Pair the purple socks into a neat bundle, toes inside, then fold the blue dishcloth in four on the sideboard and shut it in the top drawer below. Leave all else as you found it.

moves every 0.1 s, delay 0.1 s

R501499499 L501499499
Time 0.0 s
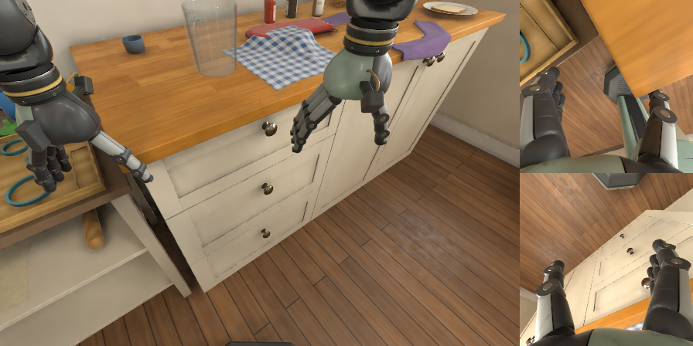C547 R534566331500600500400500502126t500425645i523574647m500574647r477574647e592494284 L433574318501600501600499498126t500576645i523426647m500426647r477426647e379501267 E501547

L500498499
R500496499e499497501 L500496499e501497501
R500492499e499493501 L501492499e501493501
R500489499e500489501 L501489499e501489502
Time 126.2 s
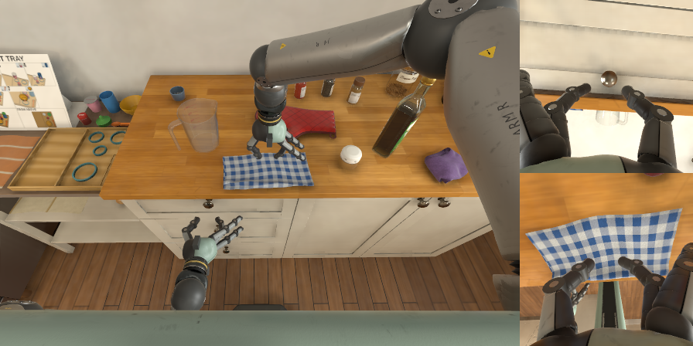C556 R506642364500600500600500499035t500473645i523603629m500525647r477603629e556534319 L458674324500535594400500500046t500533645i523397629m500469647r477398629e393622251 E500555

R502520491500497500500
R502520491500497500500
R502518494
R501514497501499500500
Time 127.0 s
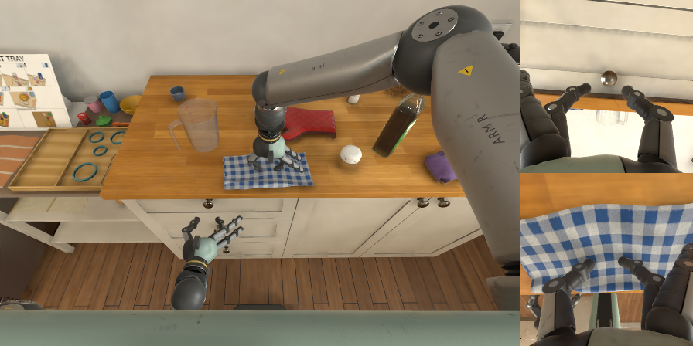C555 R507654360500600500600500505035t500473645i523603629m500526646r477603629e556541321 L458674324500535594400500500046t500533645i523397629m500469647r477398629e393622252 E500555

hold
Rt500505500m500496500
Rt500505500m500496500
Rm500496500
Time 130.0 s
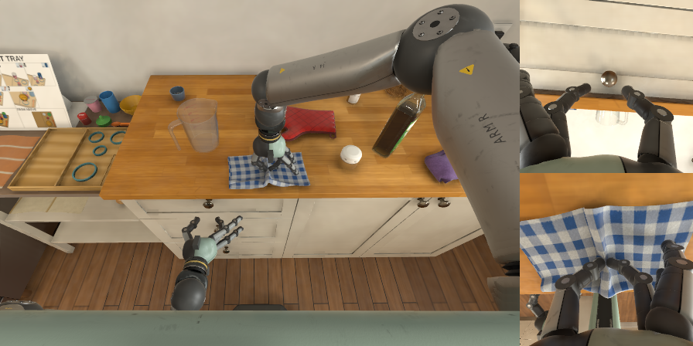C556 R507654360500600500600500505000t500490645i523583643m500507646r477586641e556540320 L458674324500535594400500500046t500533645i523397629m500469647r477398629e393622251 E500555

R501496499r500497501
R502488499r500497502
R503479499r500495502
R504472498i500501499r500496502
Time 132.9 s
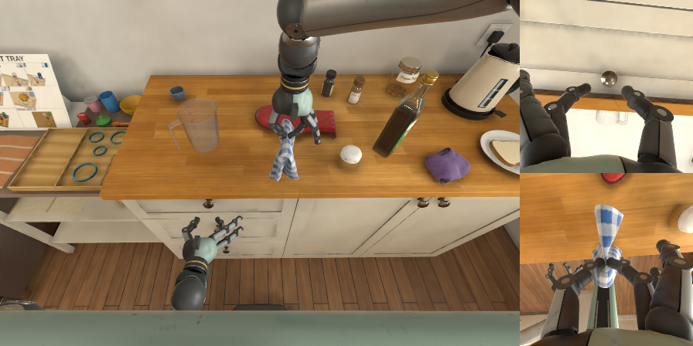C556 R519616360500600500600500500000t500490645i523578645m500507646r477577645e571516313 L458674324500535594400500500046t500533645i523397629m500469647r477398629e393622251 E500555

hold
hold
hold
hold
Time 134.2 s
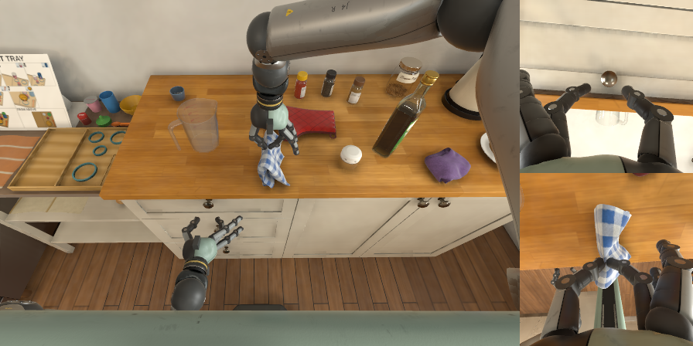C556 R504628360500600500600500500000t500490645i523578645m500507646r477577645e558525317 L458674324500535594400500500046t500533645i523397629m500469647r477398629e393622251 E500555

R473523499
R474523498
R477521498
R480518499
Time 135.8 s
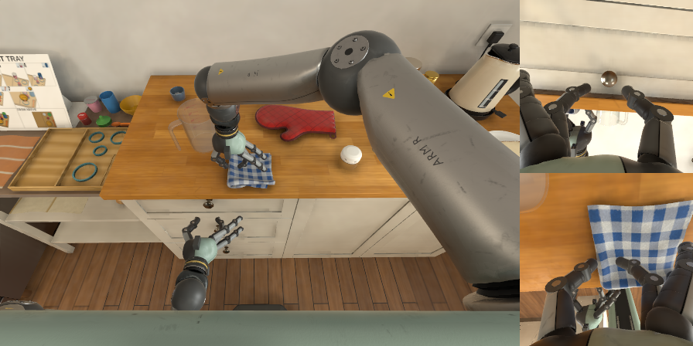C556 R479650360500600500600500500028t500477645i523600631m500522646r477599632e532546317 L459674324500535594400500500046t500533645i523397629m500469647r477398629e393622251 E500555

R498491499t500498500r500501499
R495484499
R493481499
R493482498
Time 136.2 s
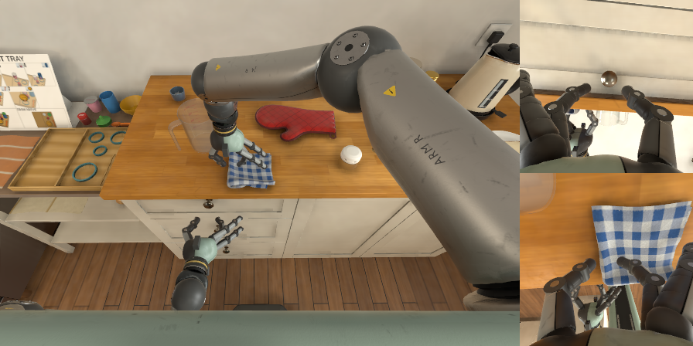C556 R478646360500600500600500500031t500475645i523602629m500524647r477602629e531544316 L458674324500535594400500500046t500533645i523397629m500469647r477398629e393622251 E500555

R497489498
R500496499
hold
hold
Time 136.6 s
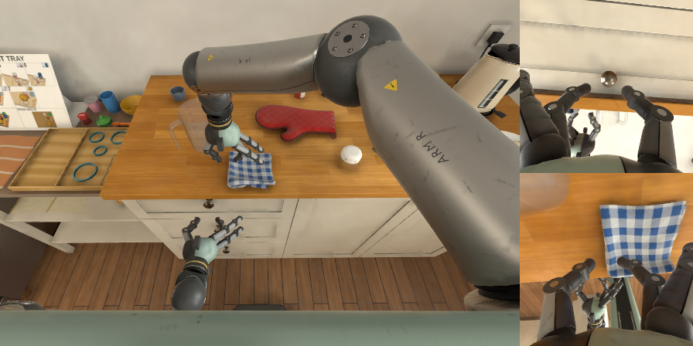C556 R476642360500600500600500500032t500474645i523602629m500524646r477602629e530541316 L459674324500535594400500500046t500533645i523397629m500469647r477398629e393622251 E500555

R503508499 L500501507e499500499
R505517498 L498503515501500500500e499500497
R505522499 L497504520e499500497
R505522500e500520501 L497504521e499500498
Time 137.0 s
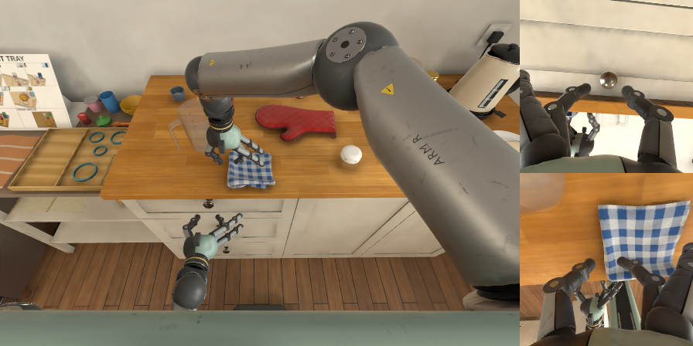C555 R476644360500600500600500500032t500474645i523602629m500524646r477602629e530544316 L458675327500535594400500500046t500533645i523397629m500469647r477398629e393622251 E500555

R504519499e500521501 L498504517e499500501
R503515498e498515500 L499502513
R501506499e497508498 L501500511
R501502498 L501500510
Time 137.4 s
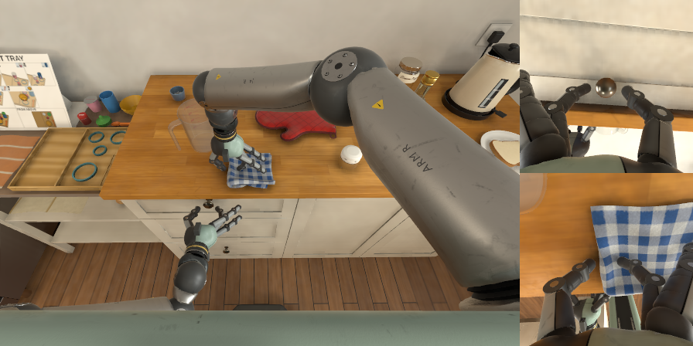C556 R478654360500600500600500500032t500474645i523602629m500524646r477602629e530550316 L457677335500534594400500500046t500533645i523397629m500469647r477398629e393622251 E500555

Rm500501501 L501500507
hold
hold
Rt500501500 Lt500498500m500502500
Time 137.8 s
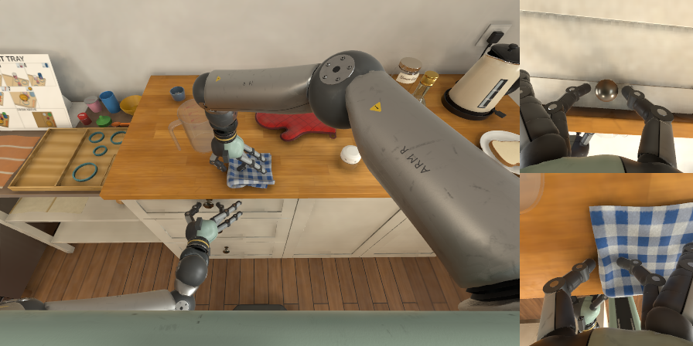C555 R478654361501600500600499500031t500474645i523602629m500523646r477602629e530551316 L457677339500534594400500500046t500533645i523397629m500469647r477398629e394622252 E500555

Rt500504500m500497501 Lt500494500m500505500
Lt500491500m500508500
Rt500504500 Lt500489500m500511500
Rt500503500m500497501 Lt500497499i500501501m500504499r500500501
Rt500501500m500500501 Lt500492497i500503503m500511496r500502502
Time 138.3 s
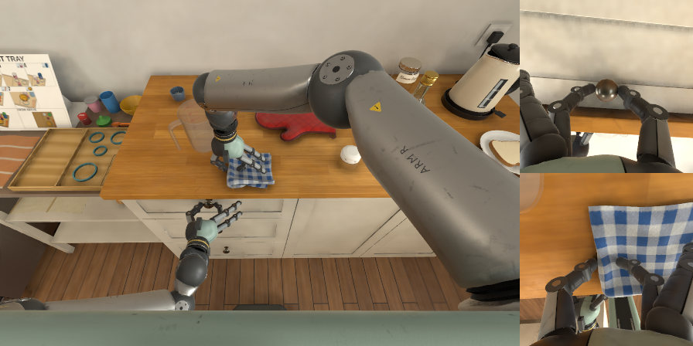C555 R478654361501600500600499500027t500478645i523602629m500522646r477602629e529551316 L457677339500534594400500500033t500526645i523397629m500476647r477398629e393622253 E500555

Rt500505498i500498502m500492498r500498502 Lt500485494i500505504m500521491r500505504
Rt500512496i500494505m500481494r500495504 Lt500481493i500506505m500527489r500506505
Rt500518493m500473489r500494505 Li500506505r500506505
Rt500516494i500494505m500478490r500494505 Lt500481493i500506505m500527489r500506505
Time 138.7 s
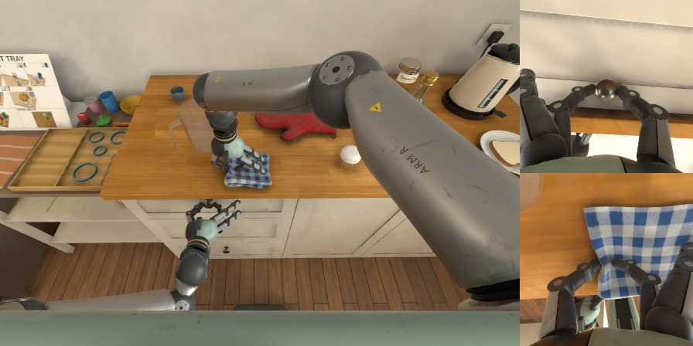C556 R478655360501600500600499500009t500484643i523599632m500511643r477600632e529551316 L457677339500534594400500500028t500524644i523403633m500478645r477402633e393622252 E500555

Rt500510497i500494505m500489496r500494505 Li500507505r500507505
Rt500505499i500493505m500495499r500493505 Li500507504r500507504
R501499499t500503500i500493505m500499501r500493505 Li500507504r500507504
Rt500504500m500497500r500493504 Li500507504r500507504
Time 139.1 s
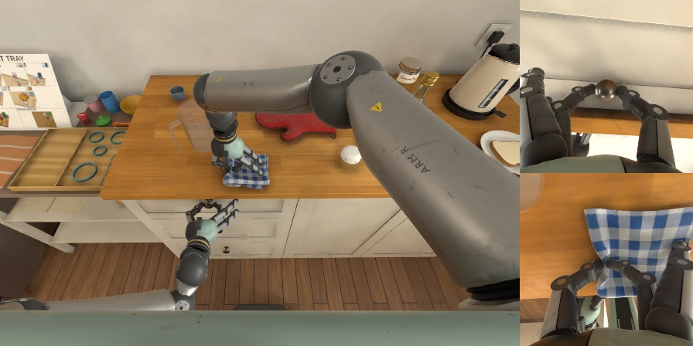C556 R478655360500600500600500500002t500488642i523592638m500507642r477592637e530551316 L457677339500534594400500500028t500524644i523411639m500478645r477410639e394622252 E500555

Rt500510496i500496502m500488495r500493504 Li500507504r500507504
Rt500515494m500482491r500494504 Li500507504r500507504
R502499498i500497502m500481491r500493504 Li500507503r500507503
R501498498t500515493i500495503
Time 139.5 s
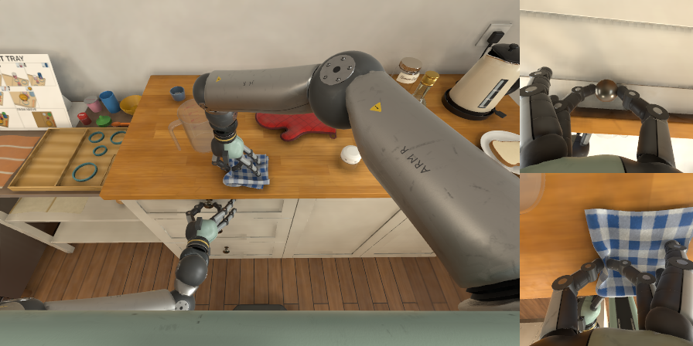C556 R478655360500600500600500500001t500489643i523587641m500507643r477585642e530551316 L457677339500534594400500500028t500524644i523418643m500478645r477418643e394622252 E500555

R501497499r500498501
Rt500515493i500497501m500480490r500498501
Ri500499500
Ri500498501
Rt500516493i500496501
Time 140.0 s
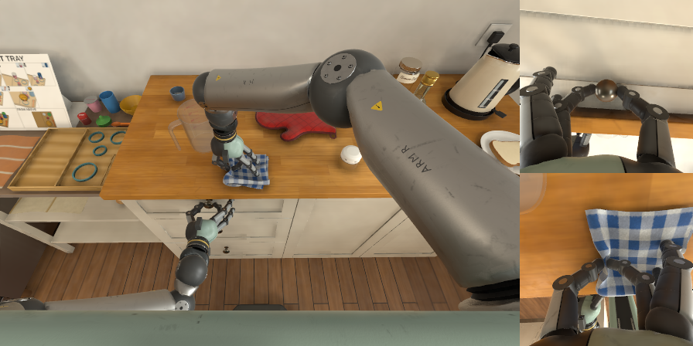C556 R477654360500600500600500500000t500489643i523581644m500507643r477580645e530551316 L457677339500534594400500500028t500524644i523423645m500478645r477422645e394622252 E500555

hold
Ri500497501
Rt500516492
R503493498m500479489 L501499494
R505484498 L501499486
R507475498 L501499476e498503480
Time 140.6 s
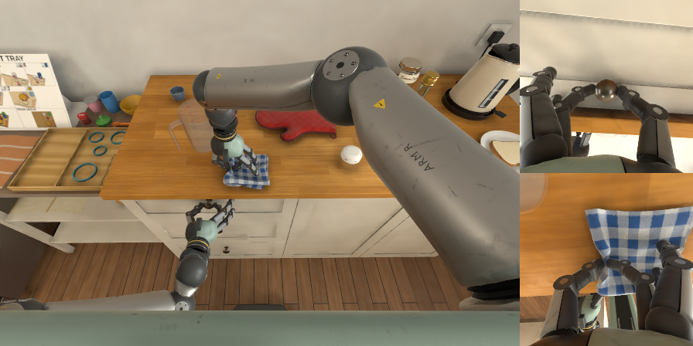C556 R478652360500600500600500500000t500489644i523578645m500507643r477580645e531550316 L457677338500534594400500500028t500524644i523423645m500478646r477422645e394622252 E500555

R507470498 L501499467e499505467
R508466498 L501498460e500505458
R508465498 L501498455e502503452
R508463499 L501499453e503500448
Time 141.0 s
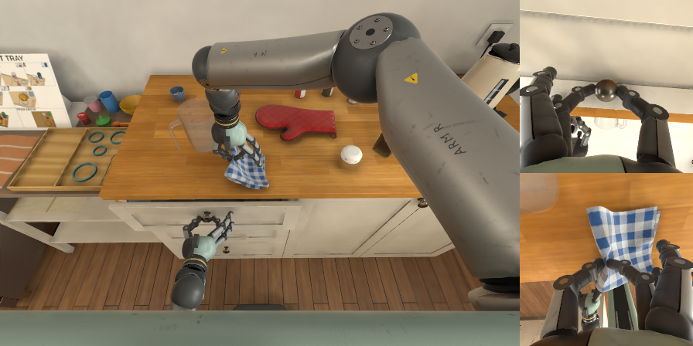C556 R481639360500600500600500500000t500489644i523578645m500507644r477580645e536541317 L457677324501534594400500501028t500524644i523423645m500478646r477422645e393624239 E500555

R508459498 L501498452e505496446
R510457495 L501498452e504493453
R512457491e515469495 L500498451e503491457
R514467480e520470495 L500498452e504490460
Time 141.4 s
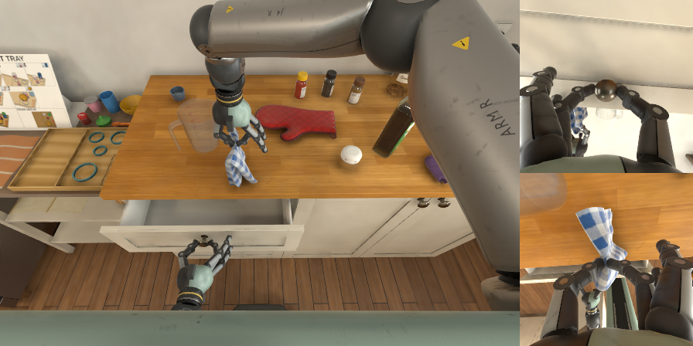C556 R484621359500600500600500500000t500489644i523578645m500507644r477580645e541530316 L457677304501535594400500501028t500524644i523423645m500478646r477422645e394623218 E500555

R516480467e528478497 L500498452e506487458
R516491459e531487499 L500498452e507485458
R517497457 L500498452e507483461
R516499457499501500500 L500498454e507483466
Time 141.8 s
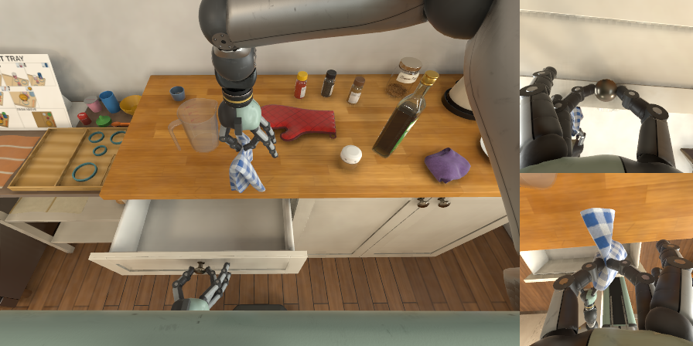C556 R490614346500600501600500500000t500489644i523578645m500507644r477580645e553520315 L457677285501535594400500501028t500524644i523423645m500478646r477422645e396617200 E500555

R516500456 L500498459e508484469
R516501457 L500498466
R516500457 L500498474
R516500457 L499498483
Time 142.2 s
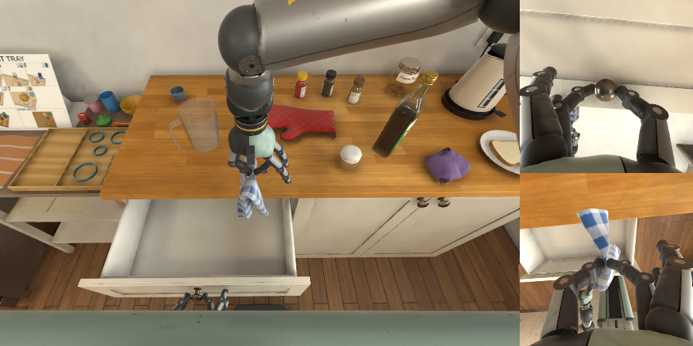C555 R497614327500600501600500499000t500489644i523578645m500507644r477580645e564518315 L457677269501535594400500501028t500524644i523423645m500478646r477422645e398610188 E500555

R516500458 L499498492
R514500461
R511500469
R507500479
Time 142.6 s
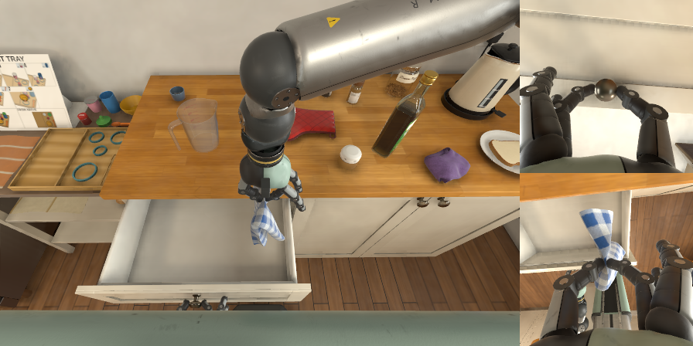C555 R503614310500600501600500499000t500489644i523578645m500507644r477580645e571518314 L456677267501534594400500501028t500523644i523423645m500477646r477422644e398609186 E500555

R503500491
hold
hold
hold
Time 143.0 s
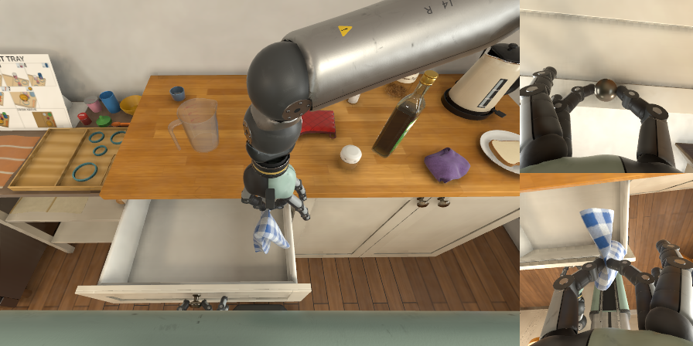C555 R504615307500600500600500499000t500489644i523578645m500507644r477580645e573518314 L457677267501535594400500501028t500523644i523423645m500477646r477422645e398609186 E500555

hold
hold
R499499498
hold
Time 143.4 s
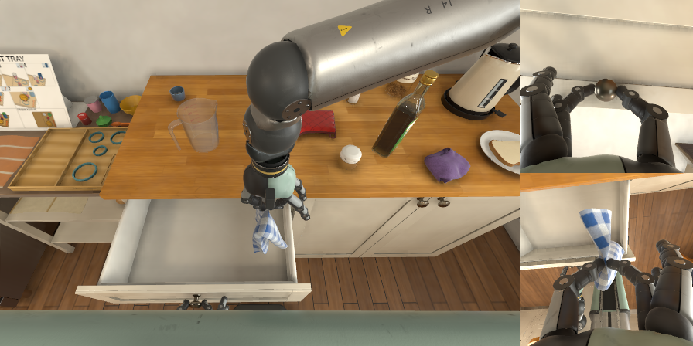C555 R504615307500600500600500499000t500489644i523578645m500507644r477580645e573518314 L457677267501535594400500501028t500523644i523423645m500477646r477422645e398609186 E500555

hold
hold
hold
hold
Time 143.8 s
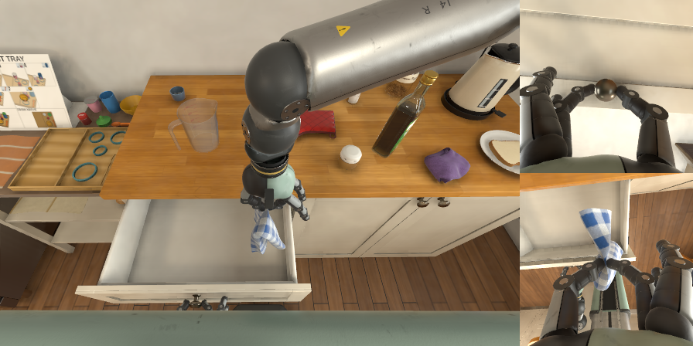C555 R504615307500600500600500499000t500489644i523578645m500507644r477580645e572518314 L457677267501535594400500501028t500523644i523423645m500477646r477422644e398609186 E500555

hold
hold
hold
hold
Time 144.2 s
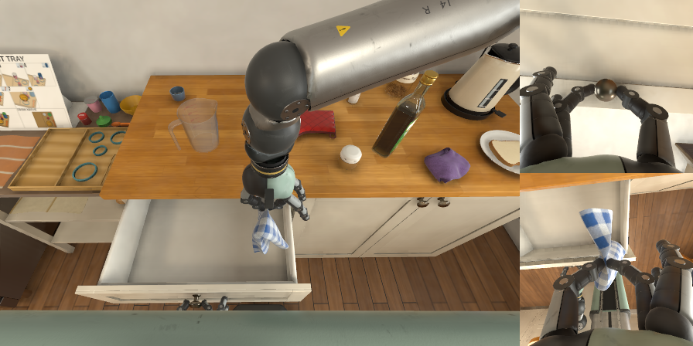C555 R504615307500600500600500499000t500489644i523578645m500507643r477580645e572518314 L457677267501535594400500501028t500523644i523423645m500477646r477422645e398609186 E500555

hold
hold
hold
hold
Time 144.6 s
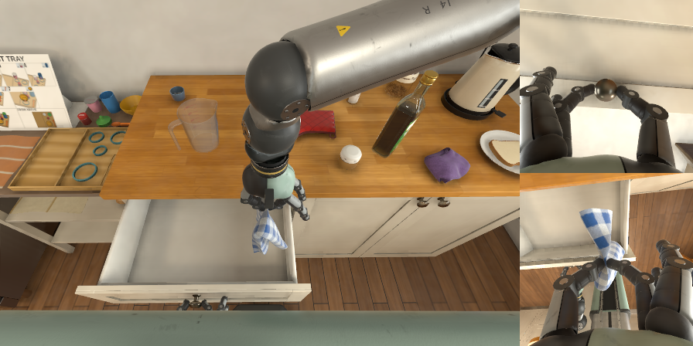C555 R504615307500600500600500499000t500489644i523578645m500507643r477580645e572518314 L457677267501534594400500501028t500523644i523423645m500477646r477422645e398609186 E500555

hold
hold
hold
hold
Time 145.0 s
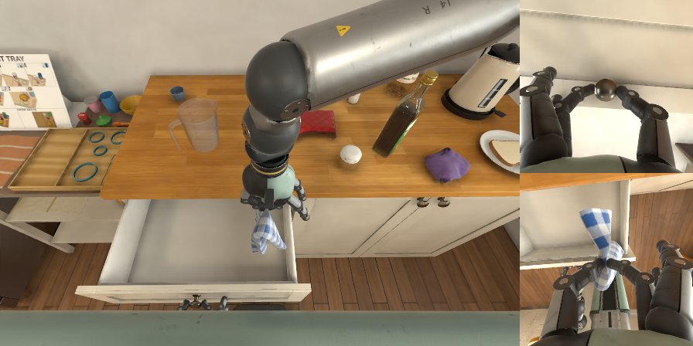C555 R504615307500600500600500499000t500489644i523578645m500507643r477580645e572518314 L457677267501535594400500501028t500523644i523423645m500477646r477422645e398609186 E500555

hold
hold
hold
hold
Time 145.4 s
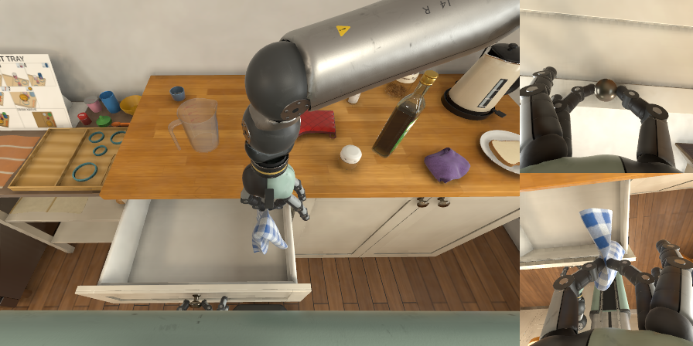C555 R504615307500600500600500499000t500489644i523578645m500507643r477580645e572518314 L457677267501535594400500501028t500523644i523423645m500477646r477422645e398609186 E500555

hold
hold
hold
hold
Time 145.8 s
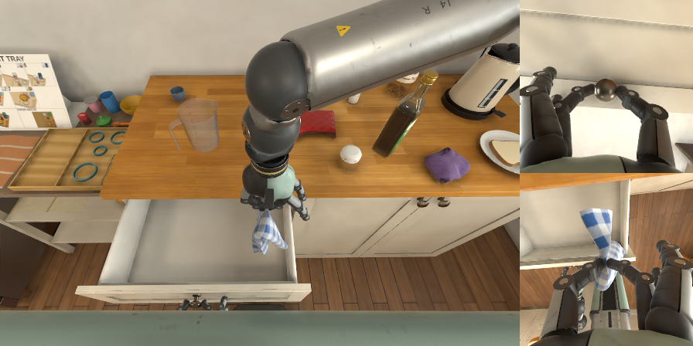C555 R504615307500600500600500499000t500489644i523578645m500507643r477580645e572518314 L457677267501535594400500501028t500523644i523423645m500477646r477422645e398609186 E500555

hold
hold
hold
hold
hold
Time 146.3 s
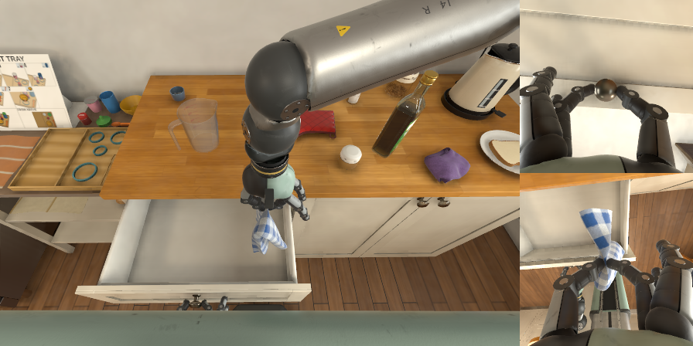C555 R504615307500600500600500499000t500489644i523578645m500507643r477580645e572518314 L457677267501535594400500501028t500523644i523423645m500477646r477422645e398609186 E500555

hold
hold
hold
hold
hold
hold
Lt500483494m500528488r500500501
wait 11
R501509500e499503502
R501521500e497511505
R501532501e494519508
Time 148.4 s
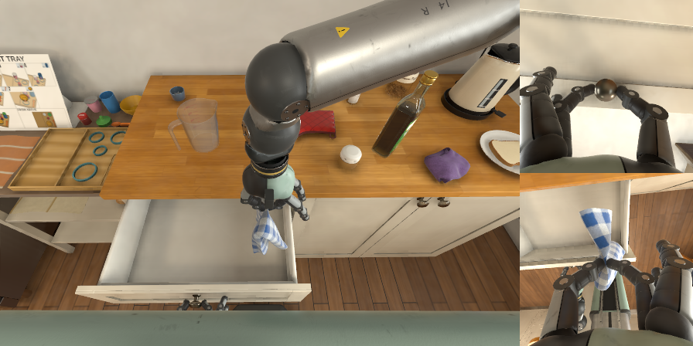C555 R504616307500600500600500499000t500489644i523578645m500507643r477580645e572519314 L457677267501534594400500501028t500523644i523423645m500477646r477422645e398609187 E500555

R500540502
R500544501
R501545500
R501547499
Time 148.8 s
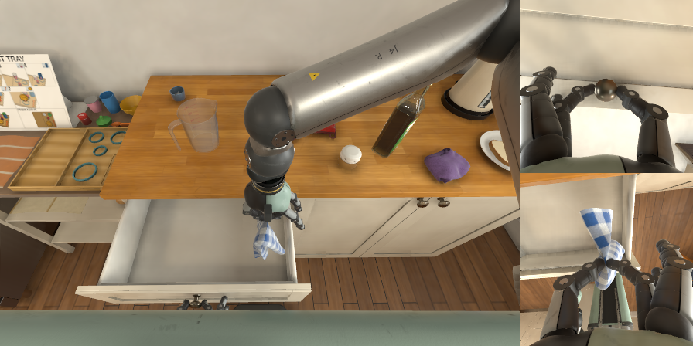C555 R504630308501600500600499499000t500489644i523578645m500507643r477580645e569529318 L457677267501535594400500501028t500523644i523423645m500477646r477422645e398609186 E500555

R501547499
R501548499
R499546499
R494540498e487527502
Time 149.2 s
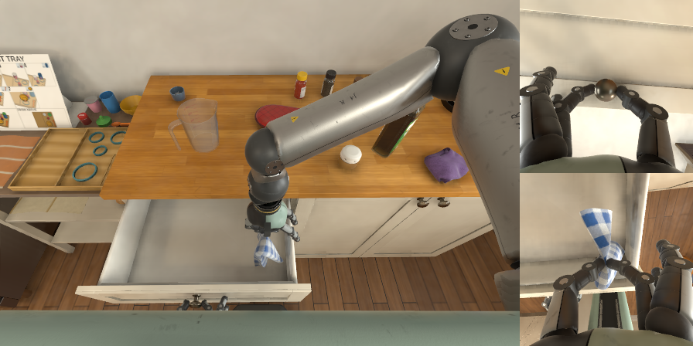C555 R504651308500600499600499499000t500489644i523578645m500507643r477580645e565545321 L457677267501535594400500501028t500523644i523423645m500477646r477422645e398609186 E500555

R488533499
R481525499
R475521498
R470517499
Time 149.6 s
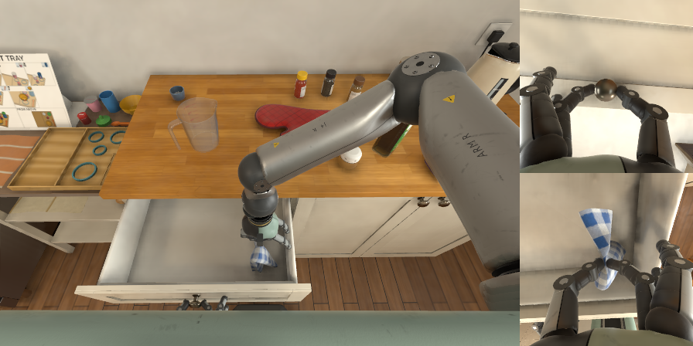C555 R499669308500600499600500499000t500489644i523578645m500507643r477580645e557555321 L457677267501535594400500501028t500523644i523423645m500477646r477422645e398609186 E500555

R467516499
R468517499
R470520498501499501500
R471523499e475528489
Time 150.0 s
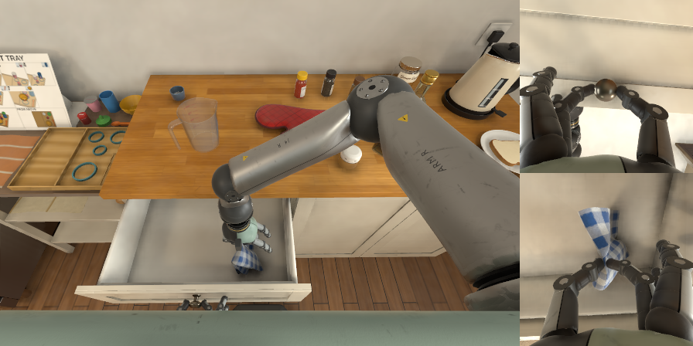C555 R485677308501600499600499499000t500489644i523578645m500507643r477580645e544563319 L457677267501535594400500501028t500523644i523423645m500477646r477422645e398609186 E500555

R473523499e482535487
R476522498e484534486
R479521499e483531485
R480519499e484526485
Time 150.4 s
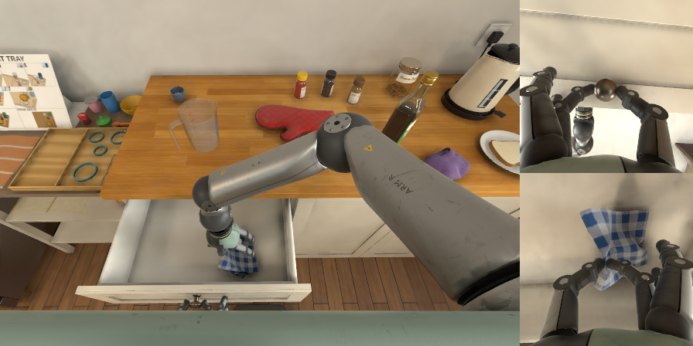C555 R473688308500600499600500500000t500489644i523578645m500507643r477580645e535577314 L457677267501534594400500501028t500523644i523423645m500477646r477422645e398609186 E500555

R482518499e483519486
R484516499e484518486
R487513499e488517487
R492508499t500509495i500506497m500488494r500505497e493511491
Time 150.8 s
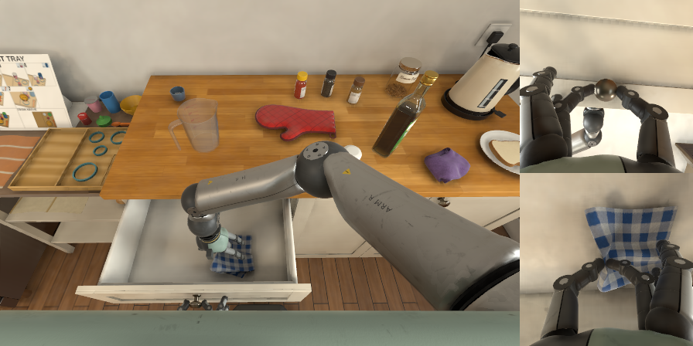C555 R465696309500600500600500500000t500489644i523578645m500507643r477580645e528586308 L457677267501535594400500501028t500523644i523423645m500477646r477422645e399609186 E500555

Rt500496499i500514492m500504500r500516490
Rt500487501i500521487m500515503r500517489
Rt500485501i500515490m500518503r500515490
Ri500510493r500511492
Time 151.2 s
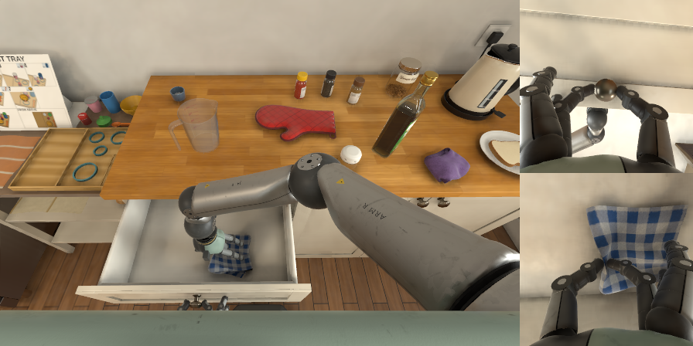C555 R462699309500600500600500500007t500486643i523590638m500511644r477592637e526589306 L457677267501535594400500501028t500523644i523423645m500477646r477422645e399609186 E500555

Rt500494501i500507495m500506501
hold
R501498499t500498500m500502500r500502498
R500491499t500496500m500504500
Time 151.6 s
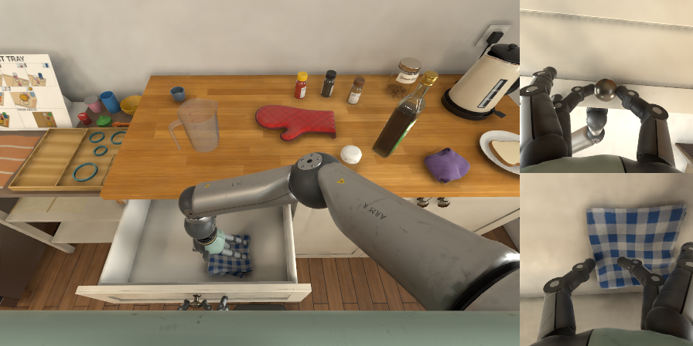C555 R462699309500600500600500500032t500475645i523602630m500524647r477601631e526589306 L457677267501534594400500501028t500523644i523423645m500477646r477422645e399609186 E500555

R499482499
R500475499m500502500
R503470499t500499500
R507465499
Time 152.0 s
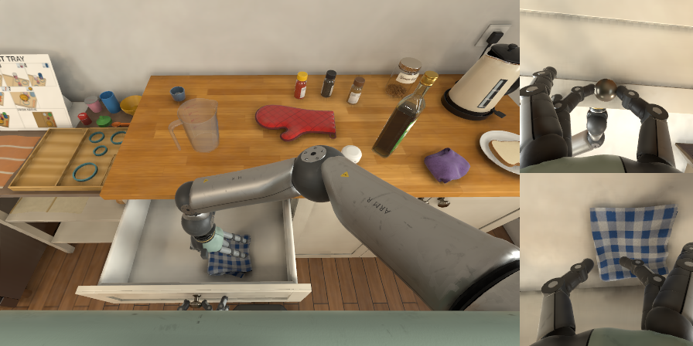C555 R462694308499600500600501500038t500472645i523603629m500527647r477601631e527586308 L457677267501534594400500501028t500523644i523423645m500477646r477422645e399609186 E500555

R510460499
R513456499e514472515
R514454499e511464515
R514452500e510455514
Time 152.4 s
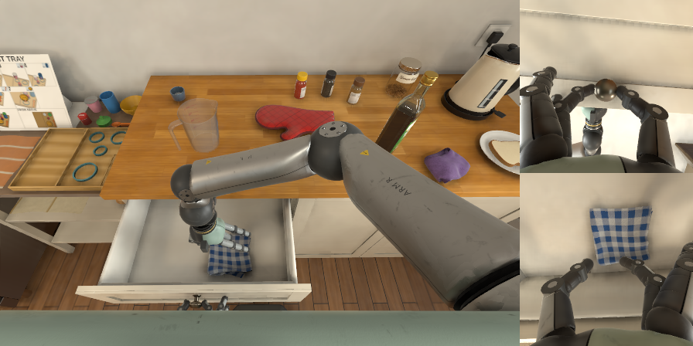C555 R466675308499600500600501500039t500471645i523603629m500527647r477601631e533576314 L457677267501534594400500501028t500523644i523423645m500477646r477422645e399609186 E500555

R515453499e509452511
R514456499e510451508
R513459499e509452505
R510467499e506463501
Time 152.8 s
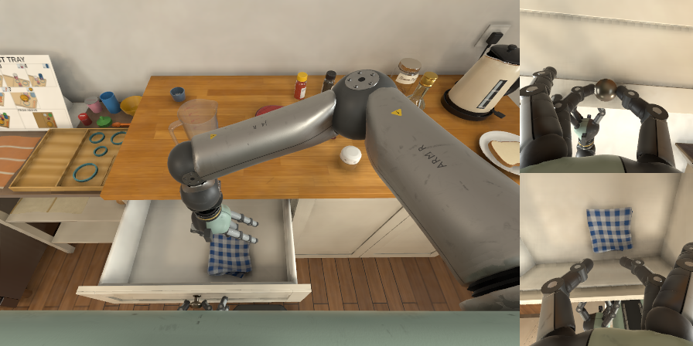C555 R471658308499600501600501500039t500471645i523603629m500527647r477601631e538556319 L457678267501534594400500501028t500523644i523423645m500477646r477422645e399610186 E500555

R507477500e505473500
R504488499e504485500
hold
hold
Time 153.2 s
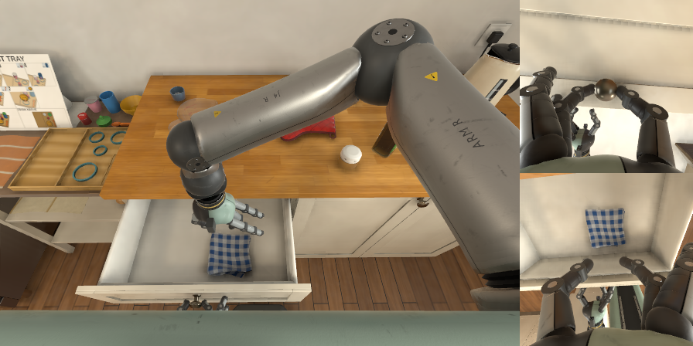C555 R475645309499600500600501500039t500471645i523603629m500527647r477601631e541543319 L457677267501534594400500501028t500523644i523423645m500477646r477422645e398609186 E500555

hold
R511496499500503500500 L500499507
R522492500500505500500 L500499517
R534488502500508500500e531485503 L500499529m500528488
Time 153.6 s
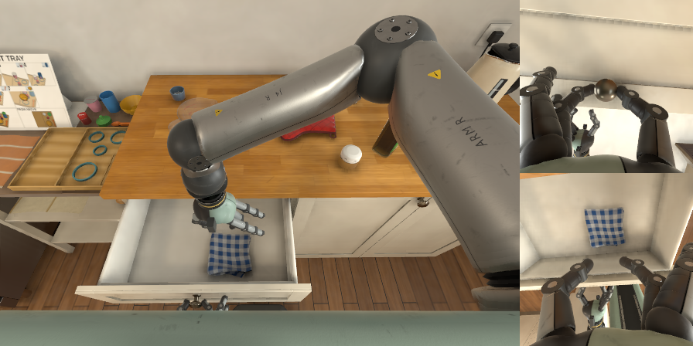C555 R477644308500600500600500498039t500471645i523603629m500527647r477601631e543542320 L457677268501534594400500501025t500522644i523423645m500479646r477422645e399610187 E500555

R543486504500510500500e538476501 L500500540t500485495m500524490
R550484505499511500500e547478499 L501500548
R551483504499512500500 L501500551
R551483503500512500500 L501500551
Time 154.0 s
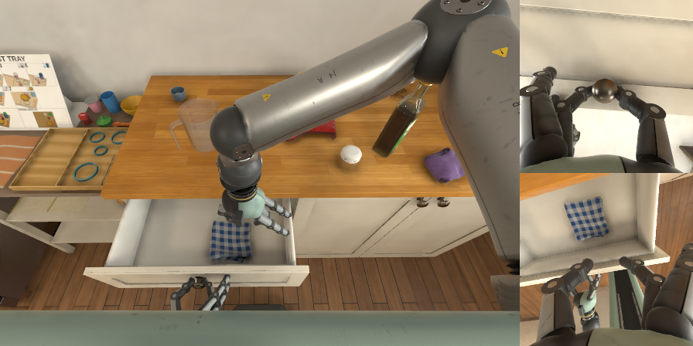C555 R494638310500600500599500484039t500471645i523603629m500527647r477601631e560535320 L457677283502534594400500502017t500518643i523423645m500483645r477418644e397614194 E500555

R551482502500512500500 L501500551
R550482502499512499500 L502500549
R552482503499512499500 L502500550
R551483503500511500500e552488476 L502500549
